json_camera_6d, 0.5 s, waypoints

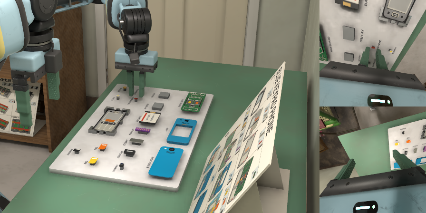R -228 -1 1023, -1 90 44, 25 -42 87, 110. L -66 -42 1520, -1 90 44, -97 -12 22, 19. Base. Camera 1468, 1 -90 -44
{"right": {"position": [-0.228, -0.001, 1.023], "rotation": [-0.968, -0.121, 0.218, 0.249, -0.421, 0.872], "gripper": 0.110}, "left": {"position": [-0.066, -0.042, 1.520], "rotation": [-0.245, 0.420, -0.874, -0.969, -0.118, 0.216], "gripper": 0.019}, "base": [0.000, 0.000, 0.000]}

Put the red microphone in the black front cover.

{"right": {"position": [-0.228, -0.001, 1.023], "rotation": [-0.968, -0.121, 0.218, 0.249, -0.421, 0.872], "gripper": 0.110}, "left": {"position": [-0.066, -0.036, 1.522], "rotation": [-0.245, 0.420, -0.874, -0.970, -0.118, 0.215], "gripper": 0.019}, "base": [0.000, 0.000, 0.000]}
